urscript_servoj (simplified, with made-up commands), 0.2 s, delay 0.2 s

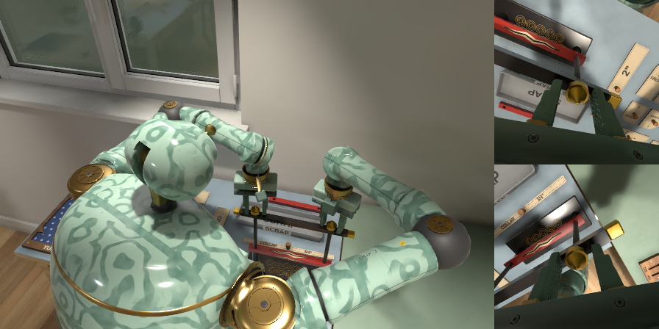R joints 117 39 -107 108 132 -98 93, 464 -169 263, -1 -1 -100, 4 -100 1, 38. L joints 101 18 -87 113 131 -114 -15, 385 25 263, 0 1 -100, -54 84 1, 37. Torso joints 302. Base. Camera -201 -424 1032, 60 49 -64, 62 -78 -1
right: servoj([2.0370, 0.6775, -1.8724, 1.8872, 2.2960, -1.7018, 1.6302])
right: rq_move(166)
left: servoj([1.7619, 0.3198, -1.5122, 1.9725, 2.2906, -1.9964, -0.2532])
left: rq_move(168)
set_torso([0.302])
set_base([0.000, 0.000, 0.0000])

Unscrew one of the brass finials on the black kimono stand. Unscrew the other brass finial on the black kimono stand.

right: servoj([2.1674, 0.6342, -2.0399, 1.8862, 2.3187, -1.5513, 2.3786])
left: servoj([1.6182, 0.3054, -1.3651, 1.9764, 2.3294, -2.2161, -0.9658])
set_base([0.000, 0.000, -0.0003])
